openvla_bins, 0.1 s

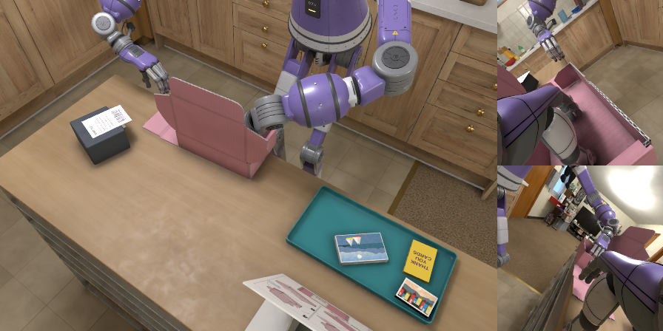R -282 -249 1240, 25 75 61, 79 21 -58, 78, tips 15 0 124, 21 93 126, 4 94 125, -13 95 122. L -24 -59 1123, 0 62 78, 81 46 -36, 64, tips 15 -9 125, 20 -89 126, 4 -85 125, -13 -88 122. Base. Camera 864, 0 -62 -79

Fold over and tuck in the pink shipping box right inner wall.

127 135 118 128 124 132 176 128 128 128 128 126 128 128 128 128 128 128 128 128 128 128 128 128 128 187 128 128 128 128 128 128 128 127 129 128 128 128 128 128 128
